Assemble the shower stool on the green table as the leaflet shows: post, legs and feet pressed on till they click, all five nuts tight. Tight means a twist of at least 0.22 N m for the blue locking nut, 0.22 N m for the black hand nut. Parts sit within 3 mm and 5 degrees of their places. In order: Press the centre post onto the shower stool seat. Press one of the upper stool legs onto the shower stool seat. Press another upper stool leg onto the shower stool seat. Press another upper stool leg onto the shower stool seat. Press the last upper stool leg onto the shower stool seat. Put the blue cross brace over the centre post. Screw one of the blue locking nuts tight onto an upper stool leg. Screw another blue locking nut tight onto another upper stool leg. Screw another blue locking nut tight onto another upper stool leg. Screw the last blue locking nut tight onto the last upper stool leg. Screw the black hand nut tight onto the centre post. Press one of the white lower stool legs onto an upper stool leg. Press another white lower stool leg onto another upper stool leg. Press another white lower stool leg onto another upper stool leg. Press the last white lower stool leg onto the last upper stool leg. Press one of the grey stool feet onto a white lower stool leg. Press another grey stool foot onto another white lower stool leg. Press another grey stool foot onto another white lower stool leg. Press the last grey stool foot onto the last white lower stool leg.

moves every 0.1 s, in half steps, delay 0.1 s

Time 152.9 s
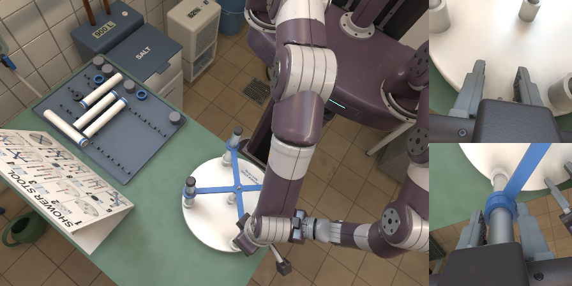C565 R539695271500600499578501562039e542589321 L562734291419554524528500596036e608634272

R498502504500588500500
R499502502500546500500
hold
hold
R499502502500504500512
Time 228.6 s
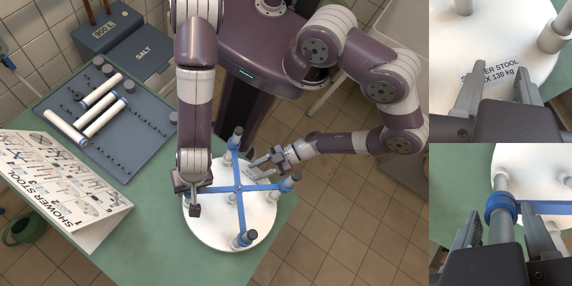C565 R502695303500600499596500528048e499591355 L555734330420553472467500595036e627642328

R499502502500418500500
R499502502500398500500
R499502502500394500500
R497502501500394500500
R497502501500396500500
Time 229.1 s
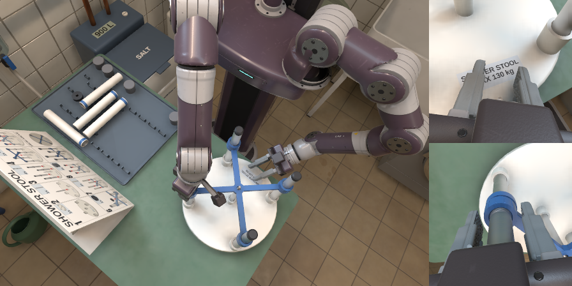C565 R502695304500600499548501587048e500591355 L555734330420553472467500595036e627642328

R497502501500396500500
R500502500500396500500
R500502500500396500500
R499502502500396500500
R497502501500396500500
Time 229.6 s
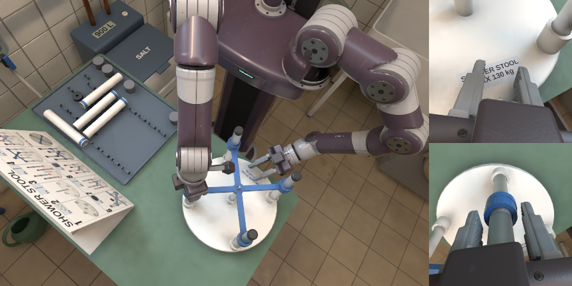C565 R502695304500600499456501590048e500591355 L555734330420553472467500595036e627642328

R497502501502396501500
R498502499502396501500
R500502500500402500500
R499502502500438500500
R499502502500476500500
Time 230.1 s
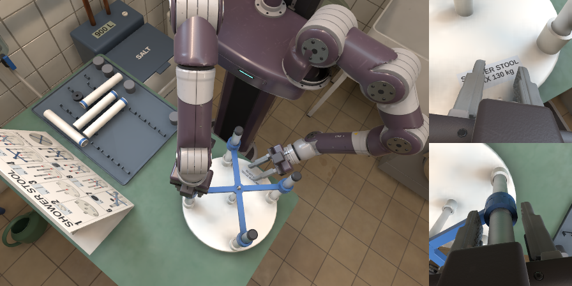C565 R502695303500600499404500527048e499591355 L555734330420553472467500595036e627642328

hold
hold
R498502499500502500483
hold
hold
